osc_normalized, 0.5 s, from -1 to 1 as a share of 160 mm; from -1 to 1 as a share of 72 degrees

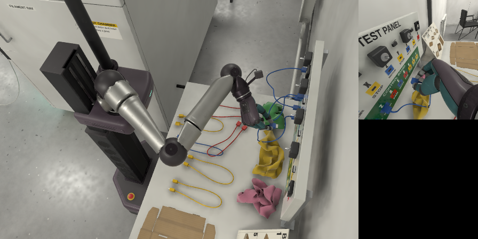R 654 48 276, 72 6 -69, 8 -100 0, 4, tips 15 34 125, 15 60 126, 7 45 62, -10 43 56, -22 42 51. Base. Camera 635 -531 1276, -27 45 -85, 94 30 -14

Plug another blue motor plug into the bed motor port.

[0.234, 0.009, 0.125, 0.000, -0.009, -0.041, 1.00, 0.001, -0.005, 0.006, -0.006, 0.006, 0.006, 0.000, 0.000, 0.000, 0.000, 0.000, 0.000, -0.004, 0.005, -0.010, 0.000, 0.000, 0.000]
